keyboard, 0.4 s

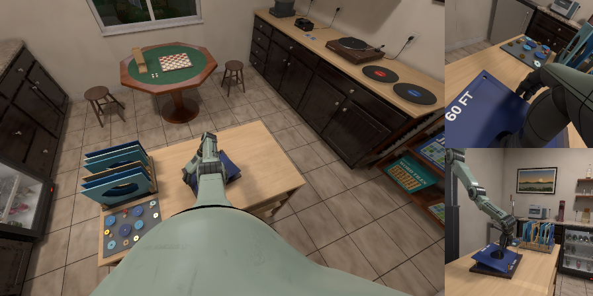R -145 912 441, 9 97 -22, -85 -4 -52, 84, tips 19 4 148, 31 107 150, 9 108 150, -14 49 80. Base. Camera 974, 0 80 59, 100 0 0

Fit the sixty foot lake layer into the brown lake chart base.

> a1 s2 x12 thumb 0 5 0 index 0 -6 0 middle 0 -5 0
